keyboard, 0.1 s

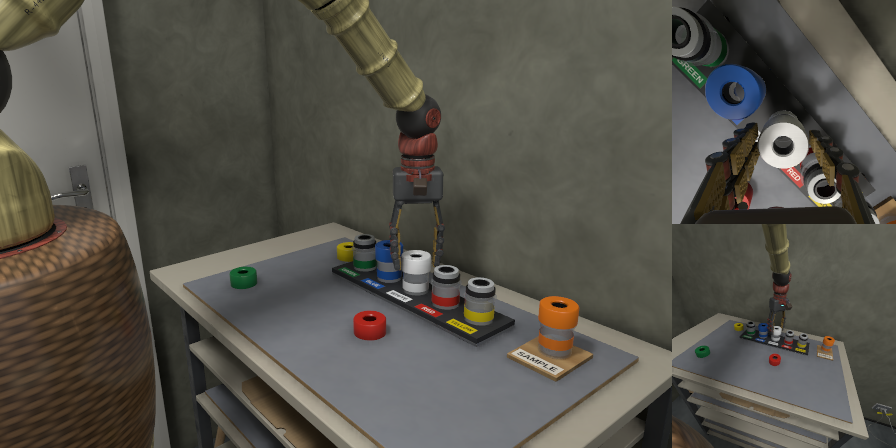R 147 410 1022, 0 100 0, 100 0 -4, 64. Base. Camera 1360, -1 31 95, 100 3 0

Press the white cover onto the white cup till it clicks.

> a1 r1 s1 z8
